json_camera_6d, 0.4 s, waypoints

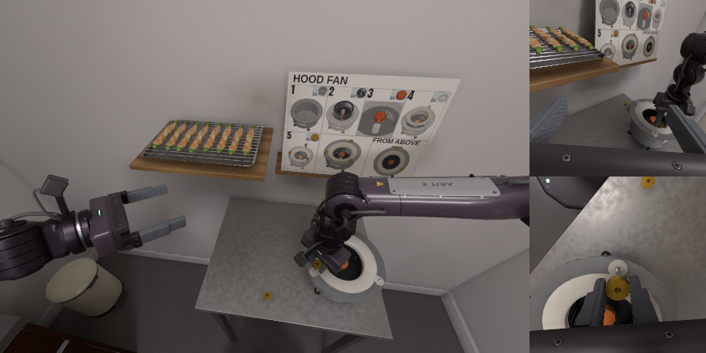R 149 247 580, 0 72 70, -66 -53 54, 24. L -193 57 414, 80 -23 56, 60 45 -67, 110. Base. Head 0 44. Camera 776, 0 -72 -70
{"right": {"position": [0.149, 0.247, 0.580], "rotation": [-0.755, 0.455, -0.473, -0.656, -0.525, 0.542], "gripper": 0.024}, "left": {"position": [-0.193, 0.057, 0.414], "rotation": [0.094, -0.864, -0.495, 0.595, 0.448, -0.667], "gripper": 0.110}, "base": [0.000, 0.000, 0.000], "head": [0.005, 0.768]}

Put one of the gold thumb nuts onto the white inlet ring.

{"right": {"position": [0.148, 0.254, 0.586], "rotation": [-0.755, 0.454, -0.472, -0.655, -0.526, 0.542], "gripper": 0.000}, "left": {"position": [-0.193, 0.057, 0.414], "rotation": [0.095, -0.863, -0.496, 0.595, 0.448, -0.667], "gripper": 0.110}, "base": [0.000, 0.000, 0.000], "head": [0.005, 0.768]}
